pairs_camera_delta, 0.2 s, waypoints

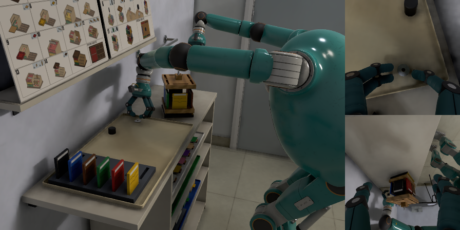R 102 -263 1709, -19 97 -17, 95 14 -27, 126, tips 0 -75 146, 12 74 147, -12 74 147. L -145 12 1436, -15 99 7, -82 -16 55, 33, tips 0 26 130, 12 -24 131, -12 -24 130. Base. Camera 611, 3 -92 -40

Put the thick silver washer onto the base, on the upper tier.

R: position x=+0 y=+0 z=+0 rotation rx=+0.2 ry=+0.3 rz=+0.0 | L: position x=+0 y=+2 z=+1 rotation rx=+0.1 ry=+0.0 rz=-0.1 grip=+1 thumb thumb_x=+0 thumb_y=+0 thumb_z=+0 index index_x=+0 index_y=+0 index_z=-1 middle middle_x=+0 middle_y=-1 middle_z=-1 | base forward=+0 left=+0 turn_left=+0.0
